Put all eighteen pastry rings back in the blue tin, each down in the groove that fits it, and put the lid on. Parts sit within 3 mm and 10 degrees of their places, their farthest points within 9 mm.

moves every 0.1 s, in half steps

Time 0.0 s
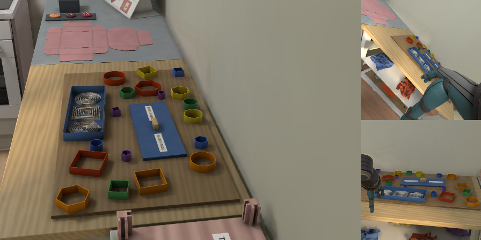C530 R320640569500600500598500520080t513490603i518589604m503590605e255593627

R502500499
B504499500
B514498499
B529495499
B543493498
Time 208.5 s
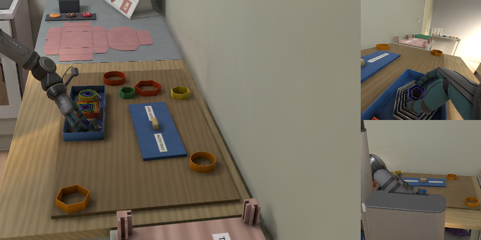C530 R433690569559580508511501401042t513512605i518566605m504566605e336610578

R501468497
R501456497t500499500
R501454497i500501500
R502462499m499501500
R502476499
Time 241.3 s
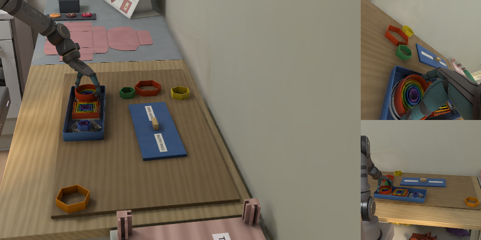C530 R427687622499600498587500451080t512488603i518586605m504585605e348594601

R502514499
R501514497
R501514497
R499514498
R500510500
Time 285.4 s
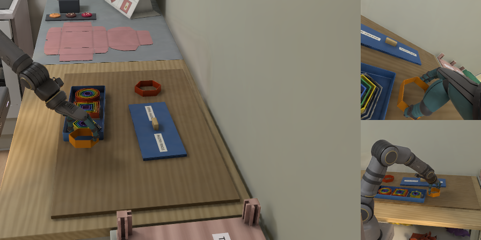C530 R438682541511599511592494461071t513501604i518584606m503585605e346598569

R502504499502500499500
R502508499504500499500
R501508497
R499508498504500499500i498493501m501495500
R499506498504500499500
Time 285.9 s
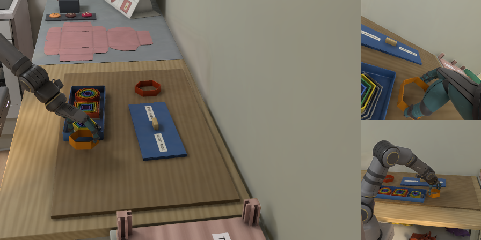C530 R438684541512598513592494461071t513501604i517584605m503585605e346598568

R500508500506500498500
R501508497506500498500
R501510497
R502512499
R500514500502500499500
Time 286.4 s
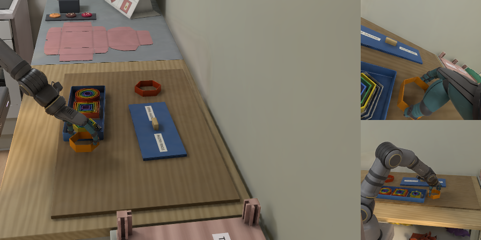C530 R438686541513598516592494461071t513501604i517584605m503585605e346599565

R501514502
R500514500
R500512500
R500514500
R500514500
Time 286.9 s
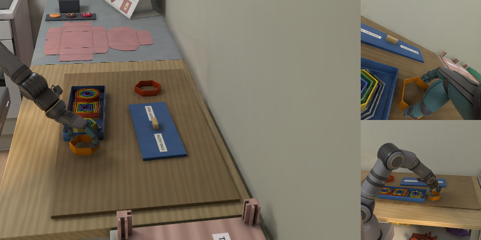C530 R438689541513598516592494461071t513501604i517584605m503585605e346601563

R502514499
R502512499
R502508499i500493502
R501506502
hold
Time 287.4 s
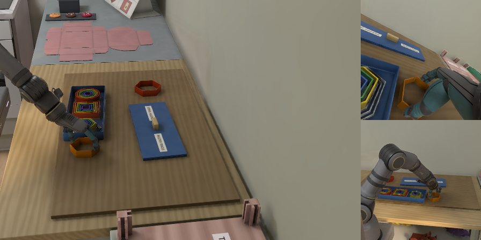C530 R438691541513598516592494461071t513501604i517585606m503585605e347601562

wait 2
R500500500t500509500i500494501m500496500
Rt500503500i500498500m500498500
R500498500t500499500i500501500m500501500
R502496499t500499500i500501500
Rt500498500i500502500m500502500
R502494499t500498500i500502499m500503500
R500492500t500493500i500505498m500506499
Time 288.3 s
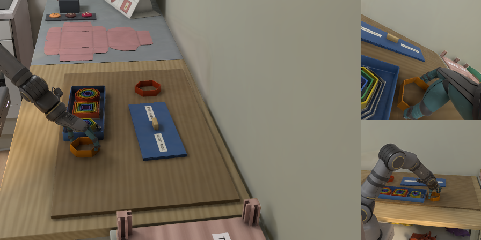C530 R438690541513598516592494461076t513499604i518587605m503587605e347601562

R500486500t500490499i500506497
R500476500t500492499i500505498m500502500
R502466499i500502499m500499501
R502464499t500499500i500501500m500497501
R501470502i500501500
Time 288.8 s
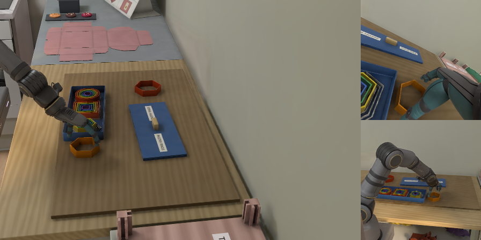C530 R438685541513598516592494461080t513489603i518588605m503590605e345600564

R501480502m500499500
hold
hold
hold
hold
R499496509t500504501i500495501m500495500
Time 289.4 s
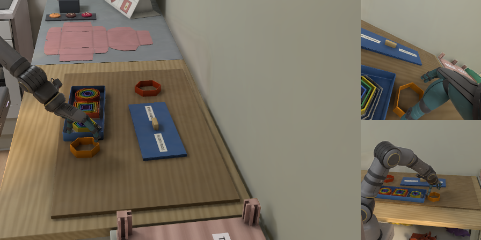C530 R438683541513598516592494461080t513489603i518589604m503589605e345599566

R497492522499500503500i500495501
R493484547495500504500i500495500m500495500
R489476572492500507500t500504500i500499499m500496500
R486470598487500511500
R483466614484500514500t500503500i500503498
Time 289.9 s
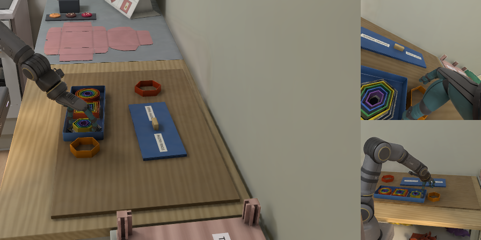C530 R436679553509599511592496461072t513496604i517579607m503582605e344595576

R485476614481500517500
R486490598480500516500i500504498
R491508569485500512500
R496520542490500508500
hold
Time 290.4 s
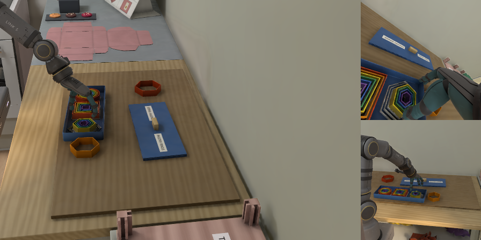C530 R434678569501600501592500461071t513497604i517579607m503582605e341592588

R500512506
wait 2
Ri501503498
Ri501503498
R504500494t500494499i501509497m500506500
R505500483t500493499i500510497m500508500
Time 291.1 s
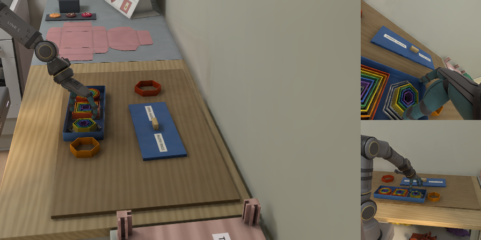C530 R433680570500600500592500462073t513496604i518580607m503583605e342592588

R508498463m500507500
R512494438
R518488413t500499500
R523484392500502500500
R523488386
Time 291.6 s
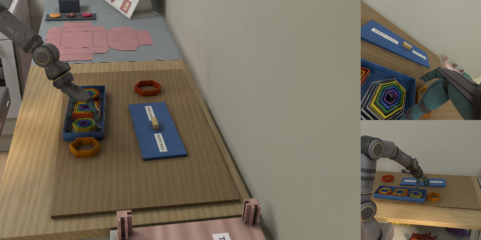C530 R436678557500600500592500461080t513489603i518586605m503590605e345593584

R521498393
R517512416
R511522447
R505524473
hold
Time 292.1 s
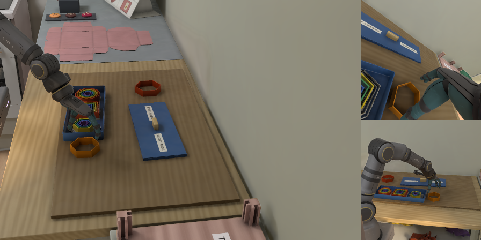C530 R439680541500600500592500461080t513489603i518586605m503590605e350597575

hold
hold
hold
R502508499
R502516499
R502530499
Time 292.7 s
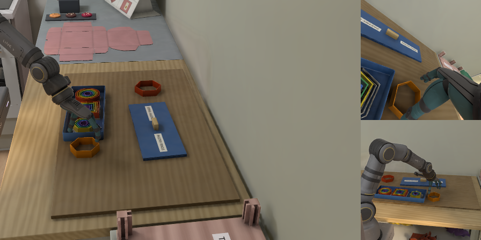C530 R439682541500600500592500461080t513489603i518586605m503590605e351597575

R502536499
R500538500
R500536500
R500530500
R501524502
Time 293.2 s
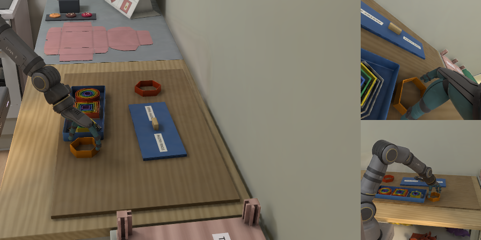C530 R439689540500600500592500461080t513489603i518586605m503590605e354599573

R503516501
hold
hold
hold
hold
Rt500505501i500496500m500495500
